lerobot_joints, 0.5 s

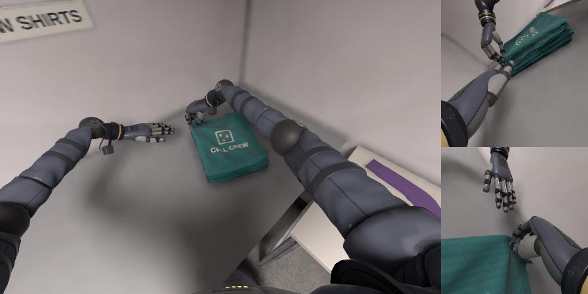R joints 73 3 -63 32 95 -58 -56, 710 16 117, 5 13 -99, 35 92 14, 0, tips 16 46 121, 20 61 126, 4 59 125, -13 55 122, -27 56 109. L joints 54 39 -54 65 105 -59 -66, 640 199 81, 12 -22 -97, -34 91 -25, 30, tips 56 -104 74, 27 -144 96, 4 -153 102, -17 -145 97, -40 -123 85. Torso joints 704. Base. Head -9 49. Camera 128 -12 613, 65 -10 -75, -15 -99 0
{"right_j1.pos": 72.7, "right_j2.pos": 3.3, "right_j3.pos": -63.0, "right_j4.pos": 31.7, "right_j5.pos": 95.0, "right_j6.pos": -57.9, "right_j7.pos": -55.5, "right_grip.pos": 0, "right_thumb_x.pos": 16.4, "right_thumb_y.pos": 45.7, "right_thumb_z.pos": 121.2, "right_index_x.pos": 19.7, "right_index_y.pos": 61.4, "right_index_z.pos": 125.6, "right_middle_x.pos": 3.9, "right_middle_y.pos": 59.5, "right_middle_z.pos": 124.8, "right_ring_x.pos": -12.9, "right_ring_y.pos": 55.1, "right_ring_z.pos": 121.9, "right_little_x.pos": -27.2, "right_little_y.pos": 55.5, "right_little_z.pos": 108.9, "left_j1.pos": 54.4, "left_j2.pos": 39.0, "left_j3.pos": -53.6, "left_j4.pos": 65.3, "left_j5.pos": 104.8, "left_j6.pos": -58.6, "left_j7.pos": -65.5, "left_grip.pos": 31, "left_thumb_x.pos": 55.9, "left_thumb_y.pos": -103.6, "left_thumb_z.pos": 74.0, "left_index_x.pos": 26.9, "left_index_y.pos": -143.5, "left_index_z.pos": 96.3, "left_middle_x.pos": 4.0, "left_middle_y.pos": -153.0, "left_middle_z.pos": 102.2, "left_ring_x.pos": -17.4, "left_ring_y.pos": -145.1, "left_ring_z.pos": 97.1, "left_little_x.pos": -40.2, "left_little_y.pos": -123.0, "left_little_z.pos": 85.3, "t1.pos": 704.3, "forward.pos": 0.0, "left.pos": 0.0, "turn_left.pos": 0.0, "pan.pos": -8.7, "tilt.pos": 48.6}

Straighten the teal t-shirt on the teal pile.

{"right_j1.pos": 72.7, "right_j2.pos": 2.1, "right_j3.pos": -62.4, "right_j4.pos": 29.2, "right_j5.pos": 95.3, "right_j6.pos": -58.1, "right_j7.pos": -57.7, "right_grip.pos": 0, "right_thumb_x.pos": 20.1, "right_thumb_y.pos": 73.7, "right_thumb_z.pos": 104.8, "right_index_x.pos": 19.8, "right_index_y.pos": 38.0, "right_index_z.pos": 115.8, "right_middle_x.pos": 4.6, "right_middle_y.pos": 48.6, "right_middle_z.pos": 119.8, "right_ring_x.pos": -12.8, "right_ring_y.pos": 54.2, "right_ring_z.pos": 121.6, "right_little_x.pos": -27.1, "right_little_y.pos": 56.0, "right_little_z.pos": 109.0, "left_j1.pos": 54.4, "left_j2.pos": 39.8, "left_j3.pos": -53.3, "left_j4.pos": 66.0, "left_j5.pos": 105.0, "left_j6.pos": -59.2, "left_j7.pos": -65.3, "left_grip.pos": 31, "left_thumb_x.pos": 55.8, "left_thumb_y.pos": -103.6, "left_thumb_z.pos": 73.9, "left_index_x.pos": 26.9, "left_index_y.pos": -143.5, "left_index_z.pos": 96.4, "left_middle_x.pos": 3.9, "left_middle_y.pos": -152.9, "left_middle_z.pos": 102.3, "left_ring_x.pos": -17.3, "left_ring_y.pos": -144.4, "left_ring_z.pos": 97.2, "left_little_x.pos": -40.2, "left_little_y.pos": -123.1, "left_little_z.pos": 85.5, "t1.pos": 704.3, "forward.pos": 0.0, "left.pos": 0.0, "turn_left.pos": 0.0, "pan.pos": -8.6, "tilt.pos": 48.7}
